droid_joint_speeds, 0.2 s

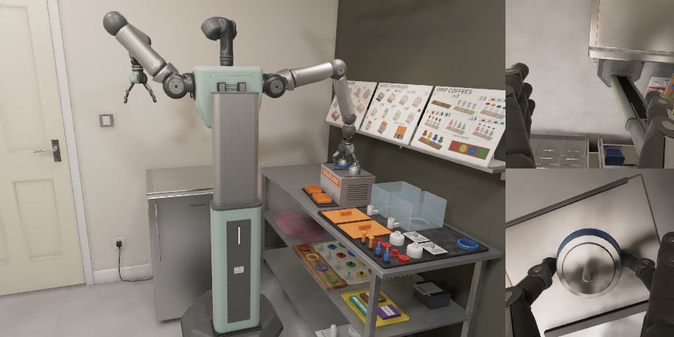R joints 4 108 -88 91 14 9 -155, 203 -745 188, 34 -14 -93, -37 -93 0, 72, tips 0 -46 145, 23 84 143, 0 44 146, -23 86 142. L joints 0 137 9 120 -69 43 -137, 391 400 564, 0 0 -100, 0 -100 0, 126, tips 0 76 145, 23 -74 147, 0 -74 147, -23 -74 147. Torso joints 936. Base. Camera -1610 358 728, 92 -27 -27, -28 -96 1

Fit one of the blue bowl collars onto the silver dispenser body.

[0.00, 0.00, 0.00, 0.00, 0.00, 0.00, 0.00, 0.41, 0.000, -0.028, 0.000, 0.000, 0.000, 0.000, 0.000, 0.039, 0.002, 0.000, 0.000, 0.000, 0.00, 0.00, 0.00, 0.00, 0.00, 0.00, 0.00, 0.00, 0.000, 0.000, 0.000, 0.000, 0.000, 0.000, 0.000, 0.000, 0.000, 0.000, 0.000, 0.000, 0.000, 0.000, 0.000, 0.00]
